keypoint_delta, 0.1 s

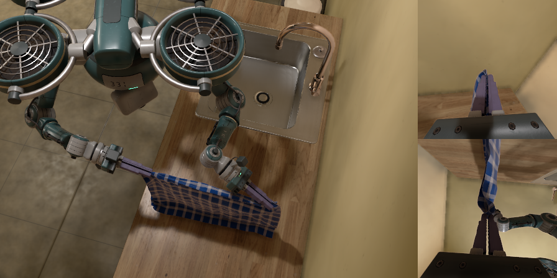R -192 1185 465, 92 25 -28, 29 0 96, 3. L 182 1186 362, 77 26 -58, -49 -34 -80, 3. Camera 1458, 0 90 44, 100 0 0

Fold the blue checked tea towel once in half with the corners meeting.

R510546536499501497502501506 L513546535497500498502503505
